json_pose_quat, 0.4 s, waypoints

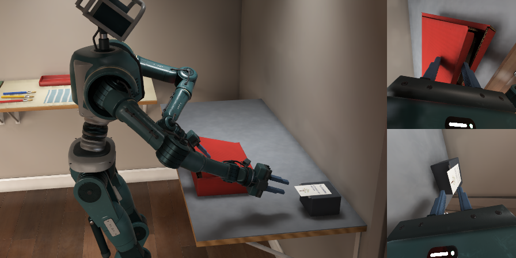R 639 -297 99, 94 1 -34, 34 0 94, 29. L 378 -66 110, 67 1 -75, -75 -1 -67, 52. Base. Camera 122 -1897 996, 11 92 -38, 99 -12 -1
{"right": {"position": [0.639, -0.297, 0.099], "rotation": [0.400, 0.578, 0.582, 0.409], "gripper": 0.029}, "left": {"position": [0.378, -0.066, 0.110], "rotation": [0.254, -0.664, 0.657, -0.250], "gripper": 0.052}, "base": [0.000, 0.000, 0.000]}

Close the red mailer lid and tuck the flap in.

{"right": {"position": [0.683, -0.295, 0.086], "rotation": [0.398, 0.575, 0.585, 0.411], "gripper": 0.024}, "left": {"position": [0.369, -0.066, 0.109], "rotation": [0.155, -0.694, 0.687, -0.153], "gripper": 0.072}}
